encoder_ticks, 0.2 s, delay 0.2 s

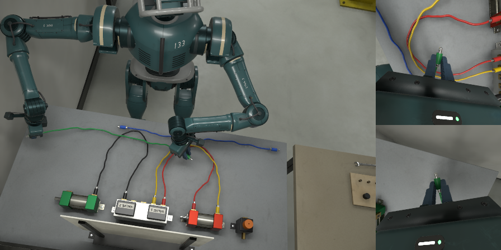R joints 68 88 -86 112 -118 75 98, 371 -503 107, 12 -31 -94, -93 -38 1, 13. L joints 71 30 -88 112 -121 103 137, 415 133 107, 18 28 -94, 84 -54 0, 13. Torso joints 478. Base. Camera 863 28 1343, -43 8 -90, -4 99 10
2817,3052,1068,3317,708,2904,3159,13,2860,2394,1046,3320,674,3223,3605,13,478,0,0,2048

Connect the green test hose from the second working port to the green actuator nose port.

2913,2957,1032,3290,723,2918,3006,0,2920,2294,1041,3190,685,3158,3381,0,478,0,0,2048
